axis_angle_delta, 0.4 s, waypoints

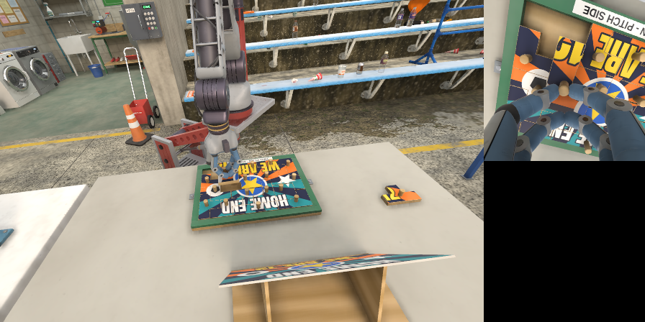R 500 -370 890, 1 0 -100, 53 85 0, 8, tips 18 -12 147, 18 12 146, -18 6 144, -18 -6 144. Base. Camera 872 -768 1335, -48 63 -61, 83 55 -8

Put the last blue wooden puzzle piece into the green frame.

position: 0.1 0.4 -2.1; rotation: 0.75 0.08 -0.65 0.3; gripper: 0.0; thumb: 0.0 0.9 -0.4; index: 0.0 -1.4 -0.6; middle: 0.0 -0.7 -0.3; ring: 0.0 0.7 -0.3
base: 0.0 0.0 0.0
